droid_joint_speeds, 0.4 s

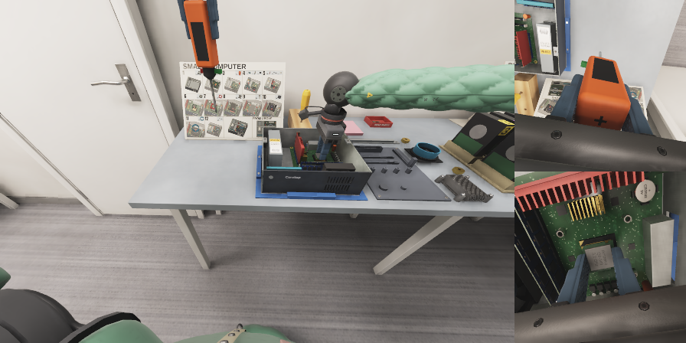R joints 111 44 -106 118 -78 82 -26, 661 -135 42, 0 0 -100, 99 13 0, 29. L joints 145 47 -110 112 131 -97 61, 581 194 373, 0 -1 -100, 1 100 -1, 42. Torso joints 448. Base. Camera 144 13 394, 74 11 -67, 15 -99 0

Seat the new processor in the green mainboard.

[-0.01, 0.00, -0.01, 0.00, -0.01, -0.01, 0.03, 0.76, 0.00, 0.00, 0.00, 0.00, 0.00, 0.00, 0.00, 0.71, 0.000, 0.000, 0.000, 0.000]
